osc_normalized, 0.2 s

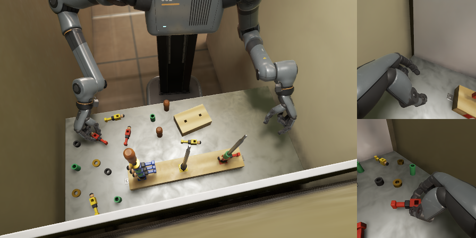R 421 -407 40, 38 39 -84, 58 -81 -11, 6, tips 15 29 123, 24 57 125, 6 44 69, -13 40 61. L 481 336 151, 38 -43 -82, -63 -77 11, 32, tips 17 -13 123, 27 -80 125, 6 -44 75, -13 -40 66. Camera 770 -117 949, -40 8 -91, 10 99 4

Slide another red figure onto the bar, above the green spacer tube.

[0.071, 0.102, 0.128, 0.000, 0.000, 0.104, 1.00, 0.000, 0.000, 0.000, 0.000, 0.000, 0.000, 0.000, 0.000, -0.011, 0.000, 0.000, -0.011, 0.000, 0.000, 0.000, 0.000, 0.000, 0.000, 0.33, 0.000, 0.000, 0.000, 0.000, 0.000, 0.000, 0.000, 0.000, 0.000, 0.000, 0.000, 0.000]
